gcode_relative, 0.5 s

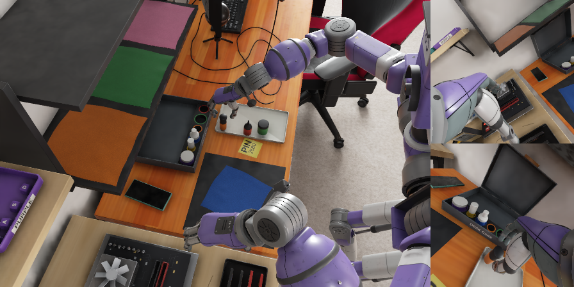R 619 -246 84, 0 0 -100, 100 0 0, 46, tips 15 17 124, 24 78 125, 7 77 125, -10 40 66. L 509 315 362, 0 0 -100, -100 0 0, 96, tips 15 12 123, 21 -106 124, 4 -106 125, -13 -107 122. Base. Camera 447 596 1128, 14 -56 -82, -97 -22 -1

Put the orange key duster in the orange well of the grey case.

T1 G91 G1 X0.1 Y-0.5 Z-24.2 A0.0 B0.0 C0.0 S45.5
